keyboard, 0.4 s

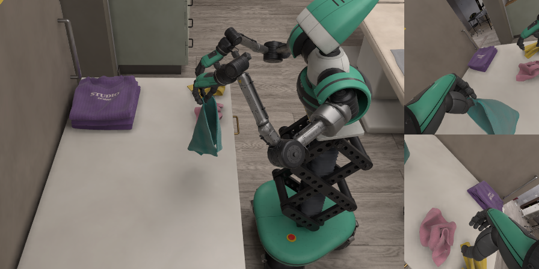R 40 1167 1669, -1 100 -1, -97 -1 -24, 50, tips 15 14 124, 20 79 125, 4 79 126, -13 80 122, -28 82 109. L 21 960 1258, -7 100 6, 83 9 -55, 0, tips 9 -45 123, 20 -55 125, 0 -57 128, -13 -50 122, -27 -50 109. Base. Camera 2139, 1 67 74, 100 -1 0

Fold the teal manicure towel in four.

R> x1 B 13 111 -2.2
